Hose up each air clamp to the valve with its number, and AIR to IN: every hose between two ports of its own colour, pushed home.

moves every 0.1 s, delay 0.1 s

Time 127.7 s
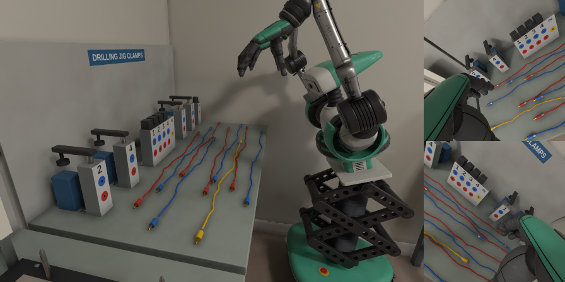C520 R558519527499600501401499516096t515488623i521606624m504606625r487607622l472604602e608516590 L537514433499600500599501485096t515512623i521394624m504394625r487393622l472396602e598538408

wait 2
Li501500500r500511501l500502501
Li502500500m501500500r500542494l502524507
Li502500500m502500500r502563467l506554496
Lr503551448l507561468
Ll505539455
Ll501511465
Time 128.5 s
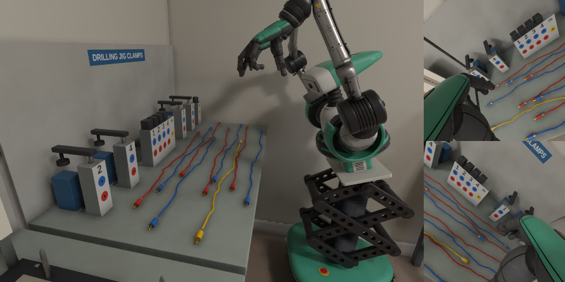C520 R558519527499600501401499516096t515488623i521606624m504606625r487607622l472604602e608516590 L537514433499600500599501485096t515512623i523394624m506394625r489457591l477450598e598538408

Ll500499483
Lr500500495
Ll501500497
Ri501500500r500489501l500498501
Ri502500500m501500500r500458494l502476507
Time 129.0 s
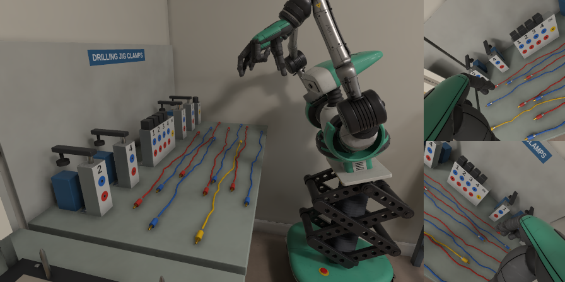C520 R558519527499600501401499516096t515488623i521606624m504606625r487607622l472604602e608516590 L537514433499600500599501485096t515512623i523394624m506394625r490460567l479461560e598538408

Ri502500500m502500500r502437467l506446496
Rm502500500r503449447l507439468
Rr502476456l505461455
Rr501496479l501489465
Rl500501483
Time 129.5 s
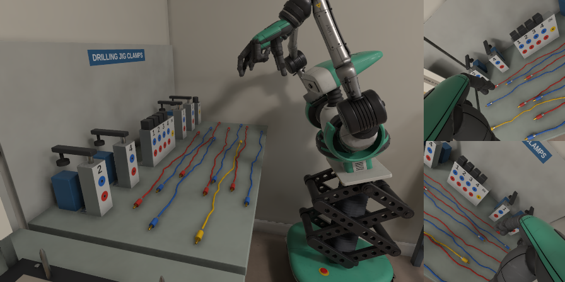C520 R558519527499600501401499516096t515488623i523606624m506606625r490540574l479538577e608516590 L537514433499600500599501485096t515512623i523394624m506394625r490460567l479461560e598538408

Rr500500498
R501497500r500501496l501500497e497500499 L501497500
R503491500e492499498 L503490500e502492500
R504483499500500501500r500500498e490494497 L504482499500500501500e504484499
R504476499r500500499e491488495 L504476499e503479500
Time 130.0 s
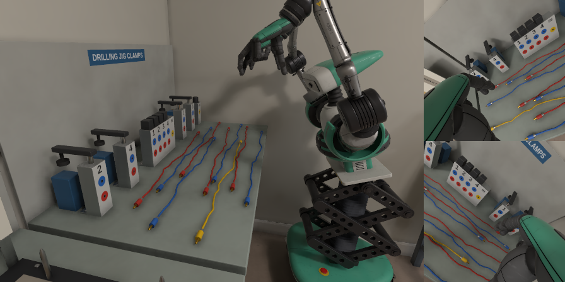C520 R558517527499600501401499516096t515488623i523606624m506606625r490540567l479539560e607516590 L538512433499600500599501485096t515512623i523394624m506394625r490460567l479461560e598537409

R503472499e495484493 L504472499500500501500e501475503
R501474500e499482494 L502474500e500476504
R499479500e501482497 L500478501e500478503
R499480501e502481498 L499480501e501479501
R500480501e503481499 L499480500e502479501
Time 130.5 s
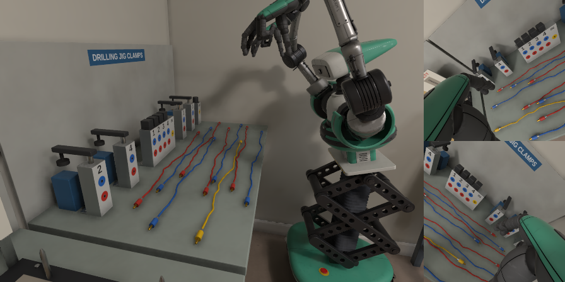C520 R559505526498600501401498516096t515488623i523606624m506606625r490540566l479539560e605508587 L539500433498600500599502485096t515512623i523394624m506394625r490460567l479461560e599525410

R500480500e503481498 L500480500e501479501
R500481500e502481498 L500480500e501480501
R499480500e502481498 L499479500e501479502
R498480500e502481498 L498480500e501479502
R498480500e502481497 L498480501e501479503
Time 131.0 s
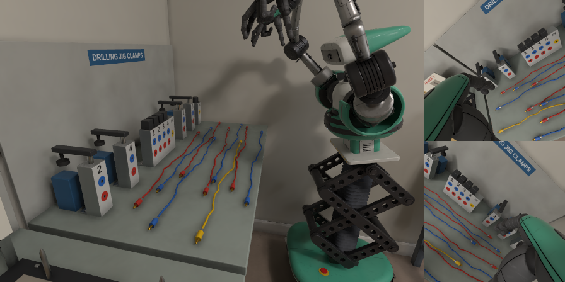C520 R559494527498600501401498516096t515488623i523606624m506606625r490540566l479539560e606498586 L539489433498600500599502485096t515512623i523394624m506394625r490460567l479461560e600513411

R498481501e502482497 L498481500e501480503
R498484501e501484498 L498485501500500499500e501482502
R498490501500500499500e500486502 L498490501e502486498
R498496500 L498496501
L499500500
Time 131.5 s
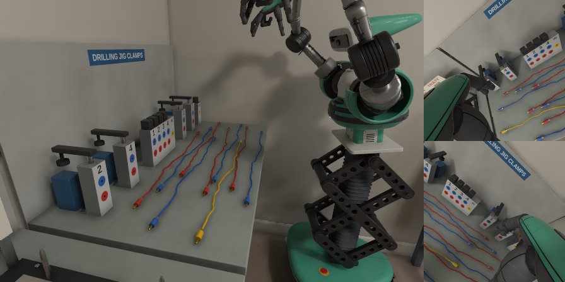C520 R558484527499600501401499516096t515488623i523606624m506606625r490540566l479539560e607489585 L538479433499600500599501485096t515512623i523394624m506394625r490460567l479461560e600504412

R499502500
hold
hold
hold
B502504502
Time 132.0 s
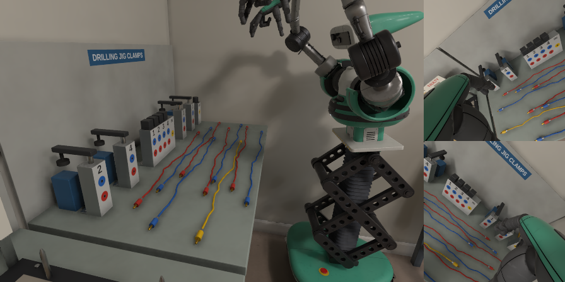C520 R557485527500600501401500516096t515488623i523606624m506606625r490540566l479539560e607489585 L537480433499600500599501485096t515512623i523394624m506394625r490460567l479461560e600504411

B507510506
B513518511
B518525516
B522533520
B526539524
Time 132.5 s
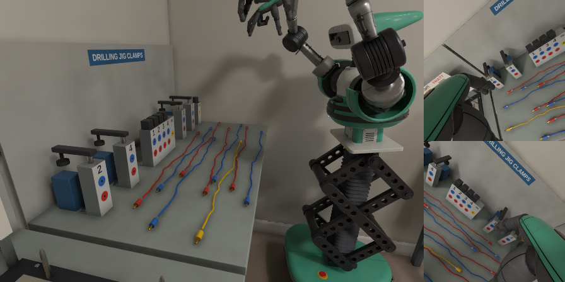C520 R552484519499600500401499513096t515488623i523606624m506606625r490540566l479539560e599489578 L535479425499600500599501488096t515512623i523394624m506394625r490460567l479461560e598504403

B529544527
B532549530
R500499499 B535553533
B538556535
B539559536
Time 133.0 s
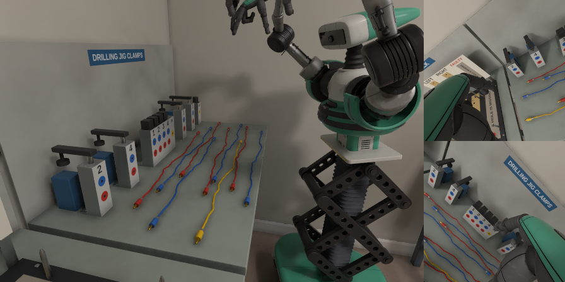C520 R533484486499600500400499503096t515488623i523606624m506606625r490540566l479539560e574489549 L526479390499600500600501498096t515512623i523394624m506394625r490460567l479461560e591504376

B540561537
B540561537
B539560537
B538558535
B536555534
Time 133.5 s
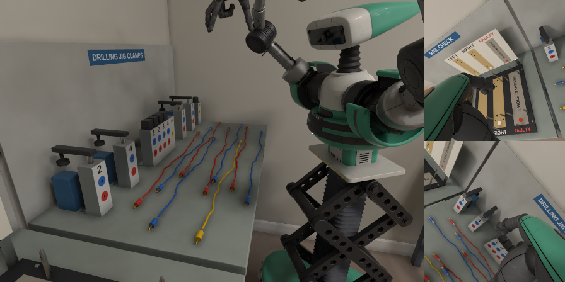C520 R513485439500600501401500489096t515488623i523606624m506606625r490540566l479539560e546489508 L518480343499600500599501511096t515512623i523394624m506394625r490460567l479461560e585504338

B534551532
B531547529
B529542525
B525536522
B520529518
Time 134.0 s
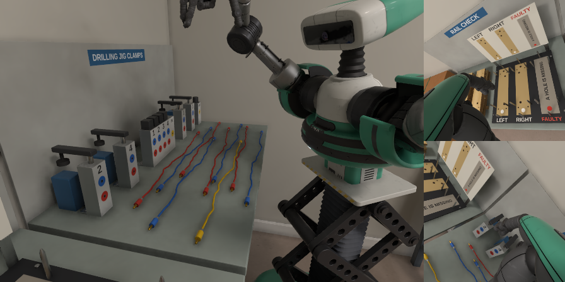C520 R502485398499600501402500478096t515488623i523606624m506606625r490540566l479539560e527489471 L518480304499600500598501522096t515512623i523394624m506394625r490460567l479461560e585504307

B515522514
B510515509
B505507505
hold
hold
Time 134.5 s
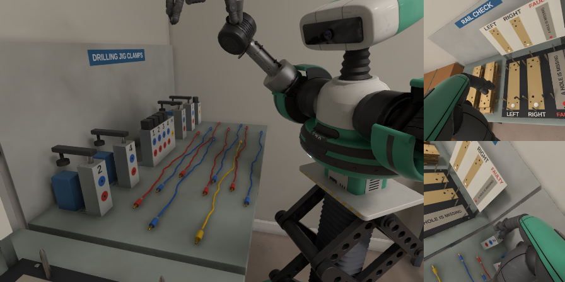C520 R499485381499600501404500474096t515488623i523606624m506606625r490540566l479539560e520489456 L519480288499600500596501527096t515512623i523394624m506394625r490460567l479461560e585504294

hold
hold
hold
hold
hold
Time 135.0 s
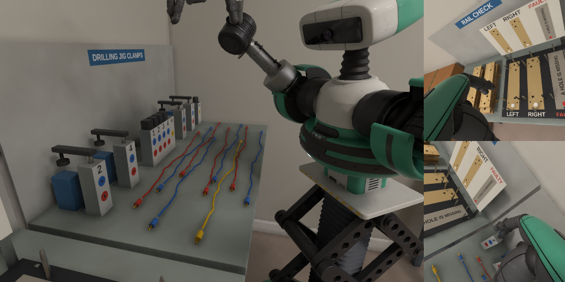C520 R499484382499600500404499474096t515488623i523606624m506606625r490540566l479539560e520489456 L519480289499600500596501527096t515512623i523394624m506394625r490460567l479461560e585504294

hold
L500499501
hold
hold
L500500500499500500500
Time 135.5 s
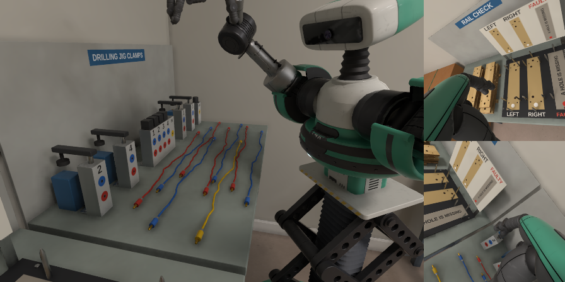C520 R499484382499600500404499474096t515488623i523606624m506606625r490540566l479539560e520489456 L519480289499600500596501527096t515512623i523394624m506394625r490460567l479461560e585504294

L500500500498499500500
L499500499496497499500
L497500497493496499500
L496501496491495499500
L496501495489494499500
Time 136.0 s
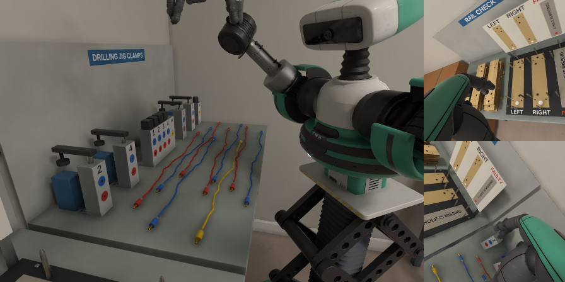C520 R499484382499600500404499474096t515488623i523606624m506606625r490540566l479539560e520489456 L518480288500600494595502530096t515512623i523394624m506394625r490460567l479461560e585503295

L496500495486493499500
L495499495484493499500
L495497494482492499500
L495495494480491499500
L496493495477491500500
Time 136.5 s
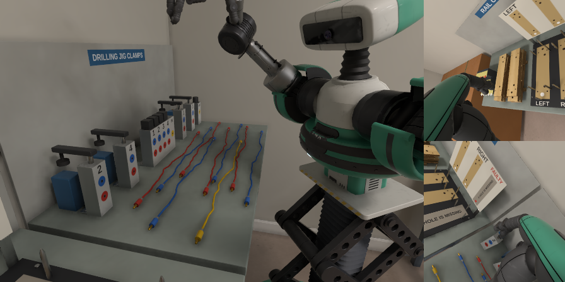C520 R499484382499600500404499474096t515488623i523606624m506606625r490540566l479539560e520489456 L516480284505595469591509541096t515512623i523394624m506394625r490460567l479461560e584503295

L496491496475491500500e503497501
L496489498473491500500
L497486501471491501500
L497483505469492501500
L497480510467492502500
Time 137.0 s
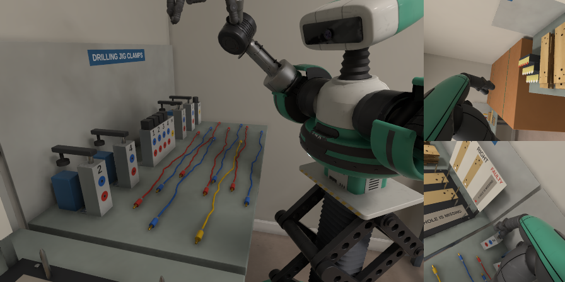C520 R499484382499600500404499474096t515488623i523606624m506606625r490540566l479539560e520488456 L514474280514572432583529547096t515512623i523394624m506394625r490460567l479461560e584501296

L498479517465493502500e501495503
L498478525463495503500e502494503
L499478532462496503500e502495502
L500481539462498504500e500496502
L501485547461500505500e500497502
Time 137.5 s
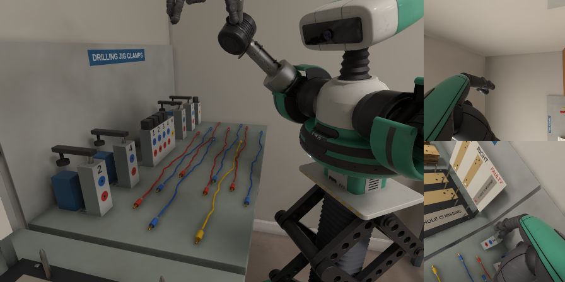C520 R499484382499600500404499474096t515488623i523606624m506606625r490540566l479539560e520488456 L513461290522517404577557528096t515512623i523394624m506394625r490460567l479461560e584499297

L499489553460503504500e501498501
L487492544463509498500e503504497
L472494522472513490500e506512491
L463497502481514485500e508518487
L462500494484514484500e510520486
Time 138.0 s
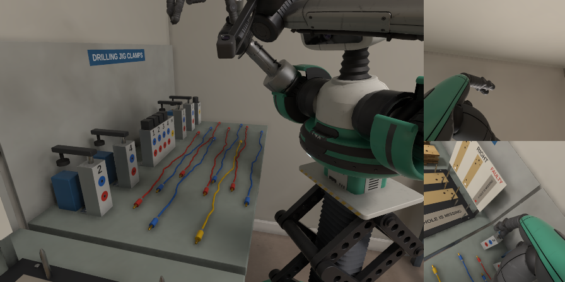C520 R499484383499600500404499474096t515488623i523606624m506606625r490540566l479539560e520489456 L507453312510455411578559479096t515512623i523394624m506394625r490460566l479461560e586500296

L464504494485514483500e513520486
L467509497484514483500e513521487
L470513499484515483500e514521488
L473518499484516484500e515521489
L478522499484516484500e516520490
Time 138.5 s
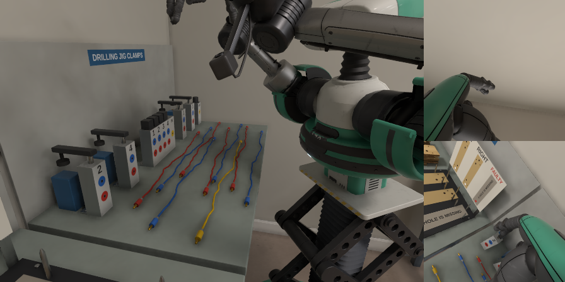C520 R499484382499600500404499474096t515488623i523606624m506606625r490540566l479539560e520489456 L487455311473435429582523447096t515512623i523394624m506394625r490460566l479461560e591510290

L482527499484516484500e517520491
L487529500484516484500e518519492
L491535500484516484500e517520493
L497534502483515485500e518518494
L502528506478514489500
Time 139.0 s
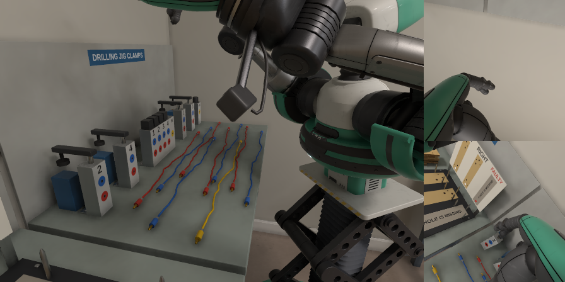C520 R499484382499600500404499474096t515488623i523606624m506606625r490540566l479539560e520489456 L477470313438432462564483425096t515512623i523394624m506394625r490460566l479461560e600520286

L508513513468512496500
L512501518458510503500
L515499523452509507500
L515510532450511507500
L515528545449515504500
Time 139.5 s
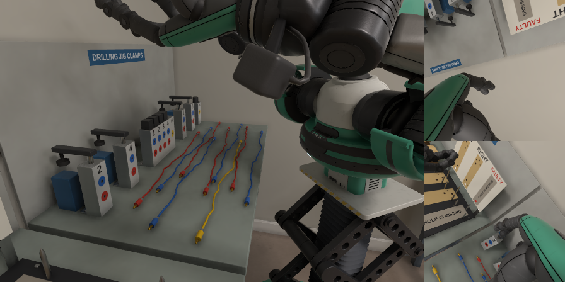C520 R499484382499600500404499474096t515488623i523606624m506606625r490540566l479539560e520489456 L481477323431431519549435442096t515512623i523394624m506394625r490460566l479461560e604524285

L515547554448518500500
L517558553448520497500
L520561543450520496500
L522560529453519496500
L523557516455519496500
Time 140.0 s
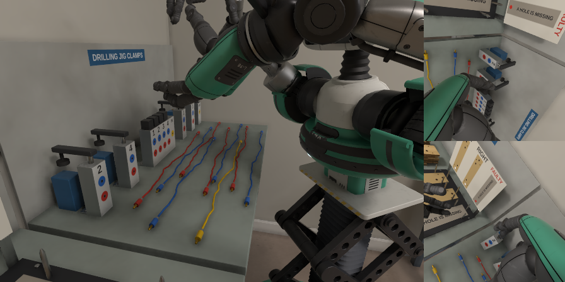C520 R499484382499600500404499474096t515488623i523606624m506606625r490540566l479539560e520489456 L490503350449483584540409506096t515512623i523394624m506394625r490460566l479461560e599521286

L523551505458518495500
L522544497461516495500
L521538492464514494500
L519531487466513494500
L517525484469512494500
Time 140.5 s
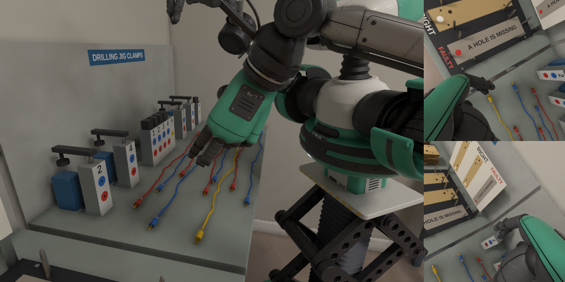C520 R499484382499600500404499474096t515488623i523606624m506606625r490540566l479539560e520489456 L501530353475547585541426553096t515512623i523394624m506394625r490460566l479461560e595518287

L516519482472510494500
L515514482475508494500
L513510483478507494500
L511507485481506495500
L509504486483505496500
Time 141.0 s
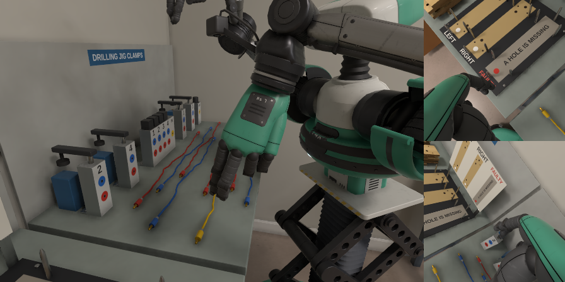C520 R499484382499600500404499474096t515488623i523606624m506606625r490540566l479539560e520489456 L512543341497587550547457577096t515512623i523394624m506394625r490460566l479461560e591514288

L508502488486503496500
L506501490489502497500e494500502
L505500493492502497500
L503500496495502498500
L501500498497501499500
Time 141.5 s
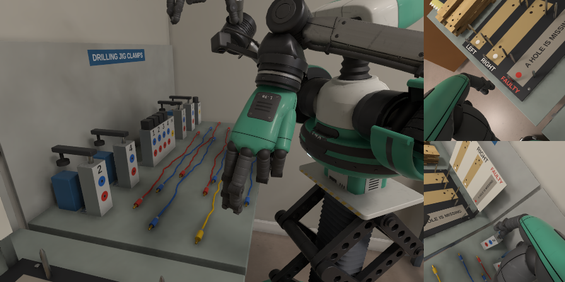C520 R499484382499600500404499474096t515488623i523606624m506606625r490540566l479539560e520489456 L516545335506596528549473583096t515512623i523394624m506394625r490460566l479461560e589513289

L501500499
hold
hold
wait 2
R499499500500499501500
R496498500499498502500
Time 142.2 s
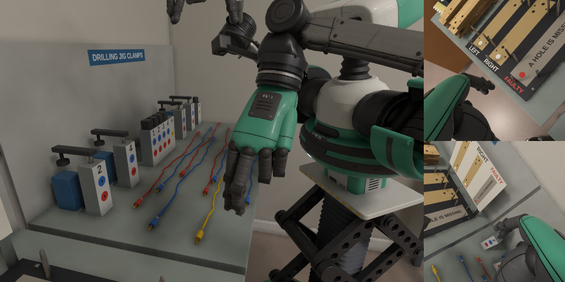C520 R499484382499600500404499474096t515488623i523606624m506606625r490540566l479539560e520489456 L516545334507596525549474583096t515512623i523394624m506394625r490460566l479461560e589513289

R491497500498496504500
R487496500498494507500
R484494500498493510500
R481493500497491512500
R478491500497489514500e496505517
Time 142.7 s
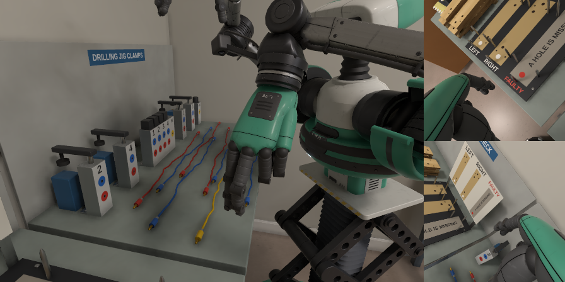C520 R492482382488599497407487464096t515488623i523606624m506606625r490540566l479539560e519490459 L516545334507596526549474583096t515512623i523394624m506394625r490460566l479461560e589513289

R475488502498488518500e496505520
R473484504499487521500e496506521
R472482505500486524500e495509523
R472480506502486528500e495511525
R474477508504486531500e496512527
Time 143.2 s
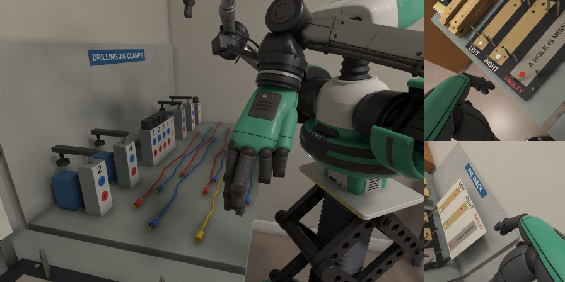C520 R477474382455588488429456445096t515488623i523606624m506606625r490540566l479539560e516493469 L516545334507596526549474583096t515512623i523394624m506394625r490460566l479461560e589513289

R477475510506486534500e497514529
R481474513508486538500e499515532
R486473514511487541500
R493472515513489544500
R501474515515490546500
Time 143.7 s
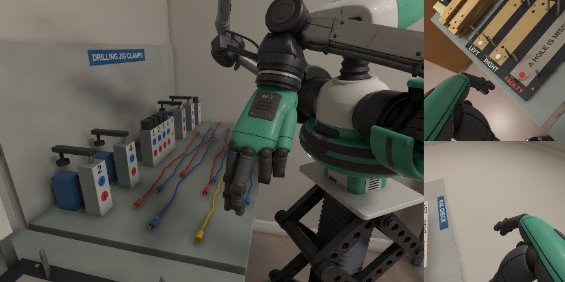C520 R466459387413544480484435425096t515488623i523606624m506606625r490540566l479539560e515500484 L516545334507596526549474583096t515512623i523394624m506394625r490460566l479461560e589513289

R510476514517491549500
R518480514518493551500
R527484513519496554500
R535490512520498557500
R541496509521500560500
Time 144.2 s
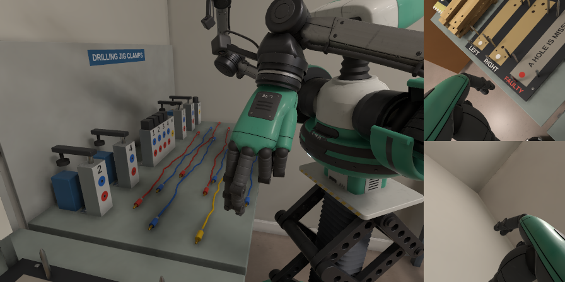C520 R474445394412463470540475412096t515488623i523606624m506606625r490540566l479539560e517510500 L516545334507596526549474583096t515512623i523394624m506394625r490460566l479461560e589513289

R546504507522502562500
R548514505522504565500
R546525504523505568500
R540537502524505569500e513510516
R531548501525505568500e513506514
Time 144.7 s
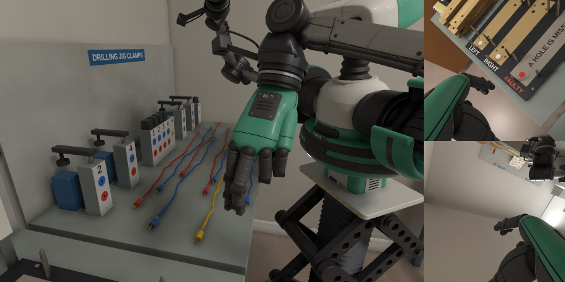C520 R501451398491416447516551416096t515488623i523606624m506606625r490540566l479539560e524519513 L516545334507596526549474583096t515512623i523394624m506394625r490460566l479461560e589513289

R521558503526503565500e511507512
R509566506528502561500e508508509
R499571511530501556500
R490574518531499551500
R483573526533497546500
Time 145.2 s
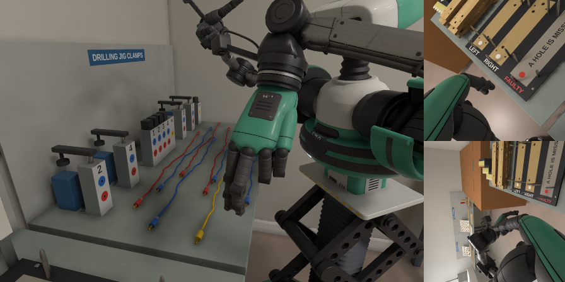C520 R510487400556480420443560445096t515488623i523606624m506606625r490540566l479539560e530523520 L516545334507596526549474583096t515512623i523394624m506394625r490460566l479461560e589513289

R477570534534496540500
R474565540534496535500
R474558545534496530500
R475550549534496525500
R477542551532496519500
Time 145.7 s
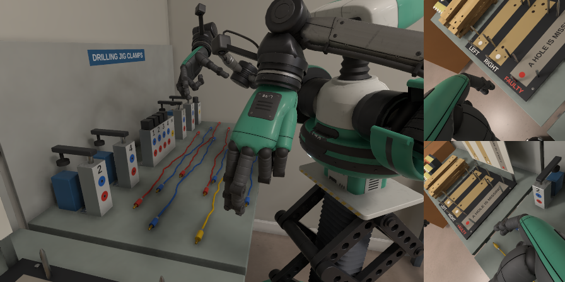C520 R496524421548562438412535468096t515488623i523606624m506606625r490540566l479539560e535526524 L516545334507596526549474583096t515512623i523394624m506394625r490460566l479461560e589513289

R480535550530496515500
R483528548527497512500
R486521544525498509500
R489515539521498506500
R493511533518498504500
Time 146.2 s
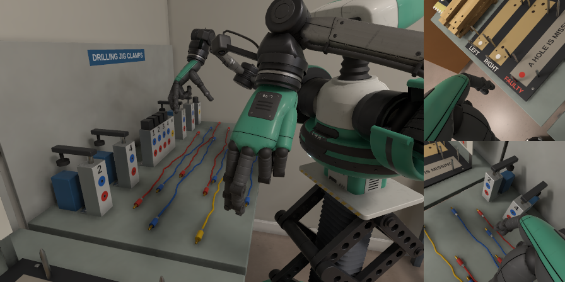C520 R485541448531593479406526478096t515488623i523606624m506606625r490540566l479539560e538527526 L516545334507596526549474583096t515512623i523394624m506394625r490460566l479461560e589513289

R495507527514499503500
R497505520510499502500
R498503512507500501500
R499501505
hold
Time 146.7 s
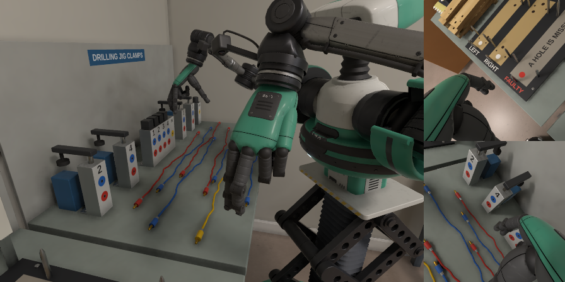C520 R482545460527596498405526482096t515488623i523606624m506606625r490540566l479539560e539528527 L516545334507596526549474583096t515512623i523394624m506394625r490460566l479461560e589513289

R500499500
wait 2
R499512503500503502500t500505501i500491501m500494500 L505500510t500495501i500509501m500506500
R497525506500506504500t500511501i500486501m500489500 L511499521t500489501i500514501m500511500
R496536509500509506500t500511501i501486501m500488500 L515499530t500489501i501514501m500512500
R495541510499511507500t500512500i501489500m500488500 L517499534t500488500i501511500m500512500
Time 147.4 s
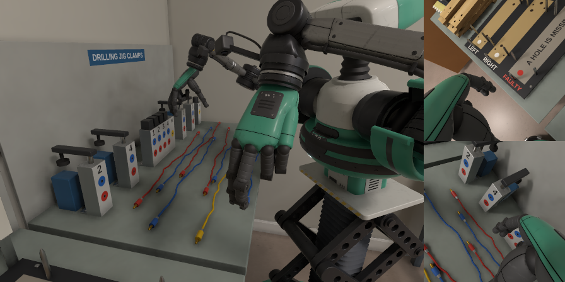C520 R481550461524597497404523486091t515493624i523597626m506601625r490540566l479539560e542530529 L518545338507596526549474583091t515507624i523403626m506399625r490460566l479461560e588512290

R494544510499512508500t500512500i500489500m500488500 L518499534t500488500i500511500m500512500
R494546510500512508500t500513500i500489500m500488500 L517499533t500488500i500511500m500512500
R494547510500512509500t500513500i500489500m500488500 L514499528501500500500t500487500i500511500m500512500e491487509
R494547511500512509500t500511500i500488500m500488500 L511499521t500489500i500512500m500512500
R495545511500512508500t500510500i500488500m500488500 L507499512t500490500i500512500m500512500
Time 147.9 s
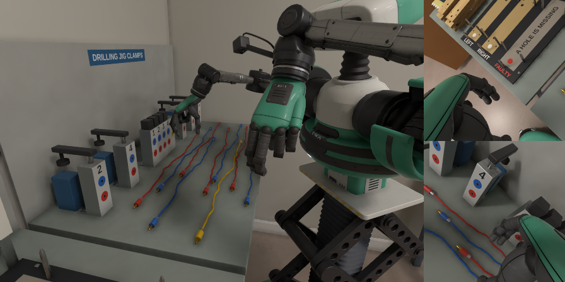C520 R477573466509599492401510506053t515512624i524579626m506582625r490540566l479539560e552535533 L526545355507596525549475583054t515488624i524421626m506419625r490460566l479461560e582507294

R496542509500511507500t500509500i500494500m500489500 Lt500491500i500506500m500511500
R496535507500509506500t500509500i500495500m500495500 Lt500491500i500504500m500505500
R497527505500507505500t500503500i500498500m500496500 Lt500497500i500502500m501504500
R498515503t500503500 Lt500496500
R500505502500501502500t500505499i499496499m500495499r500500499l500500499 L500500500t500494499i499505499m500505499r500499499l500500499
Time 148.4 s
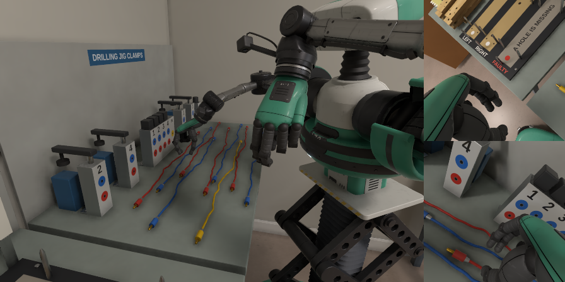C520 R474593470496599490403499523027t515525624i524567626m506568625r490540566l479539560e555536534 L528544358507596526549474583028t515475624i524433626m506432625r490460566l479461560e582505295

R500499501500500501500t500502500i500500499m500499500r500501500 Lt500498500i500501500m500501500l500500499
R500499500i500501500m500501500 Li500499500m500499500l499500500
R499502497t500501500i500500501m501500500 Ll500500501
R496515486498499500500t500504499i500498500m500497499 Li500499500
R494527475496498501500t500501500i500498500m500499500l500500501 Lr500500501l501500500
